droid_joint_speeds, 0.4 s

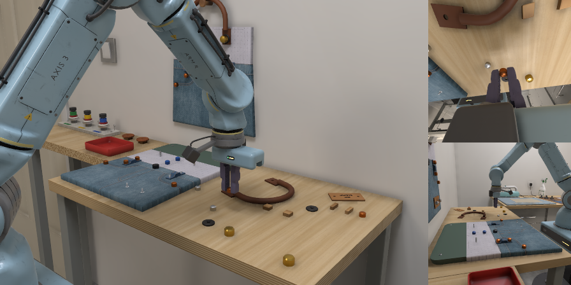R joints 37 28 24 112 -30 50 -16, 497 -143 62, 0 0 -100, -1 -100 0, 12. Torso joints 462. Camera -172 -667 393, 74 62 -27, 64 -77 -1

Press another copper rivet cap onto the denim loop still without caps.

[-0.46, 0.00, 0.07, 0.02, -0.05, 0.00, 0.56, 1.00, -0.001]
